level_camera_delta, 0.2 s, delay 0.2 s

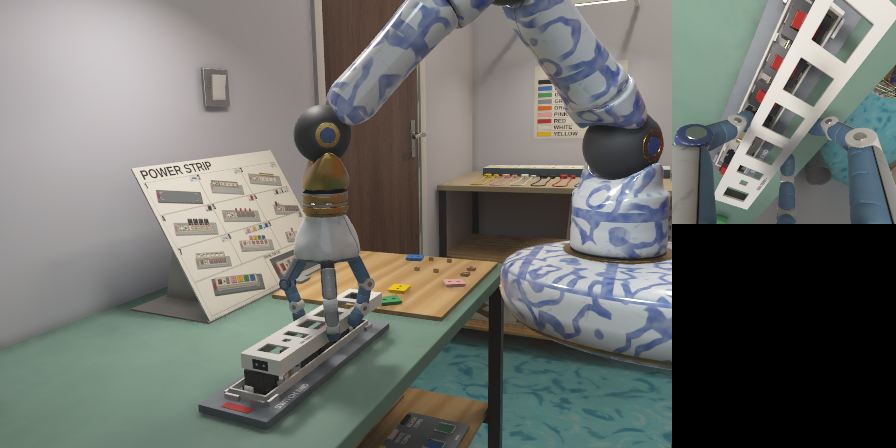R -20 279 765, -1 100 0, 88 1 -48, 60, tips 0 -45 146, 27 21 145, -27 21 145. Base. Camera 348, -1 19 98, 100 4 0

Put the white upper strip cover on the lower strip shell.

R479515511500500501485t500519496i490488496m510488496 B500500500
